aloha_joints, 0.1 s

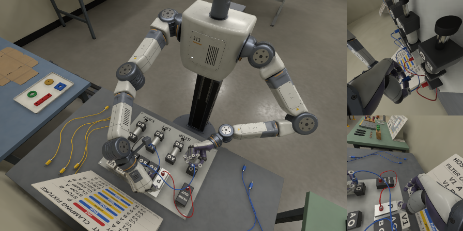R joints 75 2 -74 35 104 -61 -28, 675 66 149, -28 19 -94, 56 83 0, 20, tips 15 22 124, 15 72 125, 6 43 74, -10 40 66, -21 39 59. L joints 24 57 -65 119 -43 -31 14, 528 169 105, 95 17 -26, -18 98 0, 3, tips 18 -33 106, 18 -57 108, 7 -46 63, -10 -44 56, -22 -42 51. Torso joints 764. Base. Camera 814 210 897, -51 -26 -82, -50 87 3
[0.416, 0.987, -1.142, 2.073, -0.748, -0.540, 0.236, 0.03, 0.018, -0.033, 0.106, 0.018, -0.057, 0.108, 0.007, -0.046, 0.063, -0.010, -0.044, 0.056, -0.022, -0.042, 0.051, 1.311, 0.030, -1.289, 0.602, 1.807, -1.066, -0.487, 0.21, 0.015, 0.022, 0.124, 0.015, 0.072, 0.125, 0.006, 0.043, 0.074, -0.010, 0.040, 0.066, -0.021, 0.039, 0.059, 0.764, 0.000, 0.000, 0.000]

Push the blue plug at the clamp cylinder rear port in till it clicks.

[0.418, 0.984, -1.144, 2.072, -0.744, -0.540, 0.233, 0.00, 0.017, -0.038, 0.102, 0.020, -0.047, 0.102, 0.007, -0.046, 0.063, -0.010, -0.043, 0.056, -0.022, -0.042, 0.051, 1.318, -0.008, -1.281, 0.550, 1.808, -1.074, -0.508, 0.21, 0.015, 0.022, 0.125, 0.015, 0.072, 0.125, 0.006, 0.043, 0.074, -0.010, 0.040, 0.066, -0.022, 0.039, 0.059, 0.764, 0.000, 0.000, 0.000]
